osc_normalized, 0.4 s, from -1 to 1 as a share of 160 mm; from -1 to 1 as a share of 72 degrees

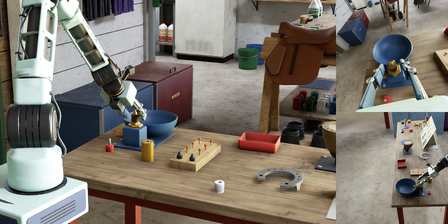R 627 128 937, 74 14 -66, 19 -98 0, 54. Base. Camera -882 -935 1470, 82 50 -27, 52 -85 1

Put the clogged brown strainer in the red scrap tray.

[0.019, 0.000, -0.017, 0.000, 0.000, -0.004, 0.21, 0.000, 0.000, 0.000]
